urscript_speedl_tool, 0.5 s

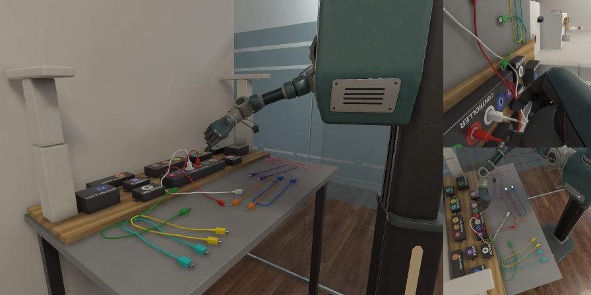R -55 256 1069, -64 74 21, -29 2 -96, 14, tips 14 26 125, 15 68 125, 6 43 70, -10 40 62, -22 40 56. Base. Camera 402, 0 23 97, 100 1 0

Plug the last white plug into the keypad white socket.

speedl(in_tool([0.085, 0.059, -0.031, -0.17, 0.65, -0.29]), a=5)
rq_move(220)
set_thumb([0.000, 0.000, 0.000])
set_index([0.000, 0.000, 0.000])
set_middle([0.000, 0.000, 0.002])
set_ring([0.000, -0.001, 0.007])
set_little([0.000, 0.000, 0.005])
set_base([0.000, 0.000, 0.000])
